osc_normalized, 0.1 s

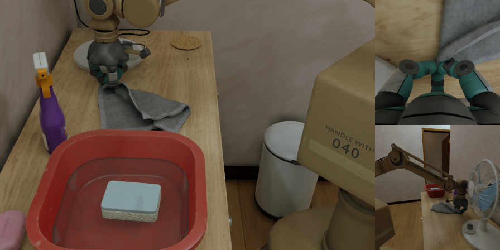R 459 -601 31, 0 0 -100, 100 7 0, 4, tips 0 -13 114, 10 6 113, -10 6 113. Camera 1014 226 624, -57 -56 -60, -71 70 3

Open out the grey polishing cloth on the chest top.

[0.000, 0.000, 0.000, 0.000, 0.000, 0.000, 1.00, 0.000, 0.000, 0.000, 0.000, 0.000, 0.000, 0.000, 0.000, 0.000]
